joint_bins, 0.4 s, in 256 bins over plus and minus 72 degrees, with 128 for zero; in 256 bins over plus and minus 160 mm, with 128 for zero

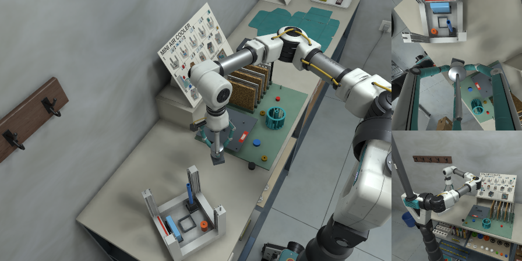R joints 91 32 -84 98 -88 97 -50, 475 -44 289, 0 0 -100, 46 -89 0, 41, tips 0 -26 199, 25 15 199, -23 13 199. Torso joints 489. Base. Camera 160 542 1217, 36 -52 -78, -87 -49 -7

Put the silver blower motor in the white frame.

130 99 128 102 127 129 117 39 128 128 128 128 128 128 128 129 128 128 128 128 128
